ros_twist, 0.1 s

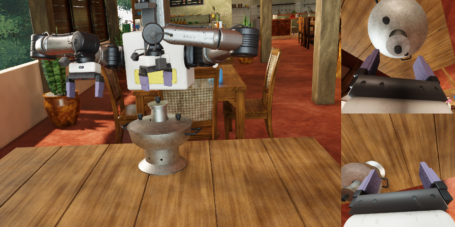R 594 -80 289, 31 1 -95, 3 -100 -1, 94. L 500 146 299, 0 0 -100, -78 62 0, 82. Base. Camera 1611 530 526, -92 -28 -27, -27 96 -7

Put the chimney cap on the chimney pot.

right_twist: {linear: {x: 0.000, y: 0.000, z: 0.000}, angular: {x: 0.00, y: 0.00, z: 0.00}}
right_gripper: {position: 0.094}
left_twist: {linear: {x: 0.002, y: 0.002, z: 0.179}, angular: {x: 0.00, y: 0.00, z: 0.00}}
left_gripper: {position: 0.094}
cmd_vel: {linear: {x: 0.000, y: 0.000}, angular: {z: 0.00}}
